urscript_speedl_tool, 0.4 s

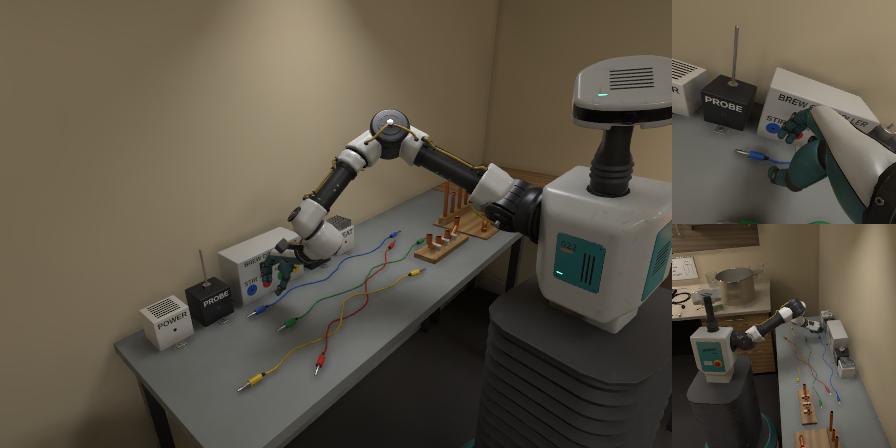R -190 575 932, -38 92 -5, -58 -20 79, 43, tips 15 18 125, 24 75 125, 6 76 125, -10 40 66, -22 39 60. Base. Camera 661, -2 40 92, 100 4 0

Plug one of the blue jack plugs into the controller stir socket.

speedl(in_tool([-0.005, 0.028, -0.002, -0.11, -0.07, -0.11]), a=5)
rq_move(143)
set_thumb([0.000, 0.000, 0.000])
set_index([0.000, 0.000, 0.000])
set_middle([0.000, 0.000, 0.000])
set_ring([0.000, 0.000, 0.000])
set_little([0.000, 0.000, 0.000])
set_base([0.000, 0.000, 0.000])
